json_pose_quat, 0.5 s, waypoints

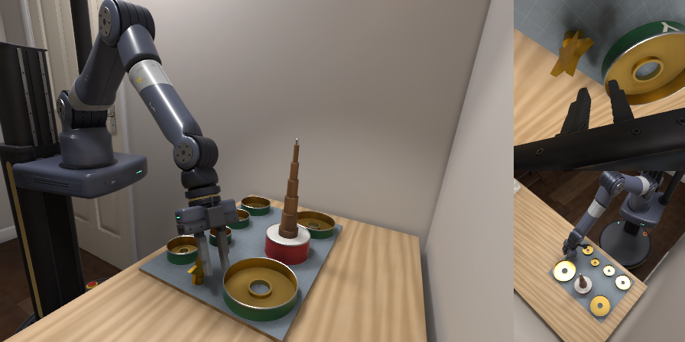R 617 -279 853, 32 -28 -91, 66 75 0, 26. Camera 780 -694 1177, -21 94 -28, 97 24 6
{"arm": {"position": [0.617, -0.279, 0.853], "rotation": [0.201, 0.343, 0.914, -0.075], "gripper": 0.026}}

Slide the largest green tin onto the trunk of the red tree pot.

{"arm": {"position": [0.648, -0.303, 0.821]}}
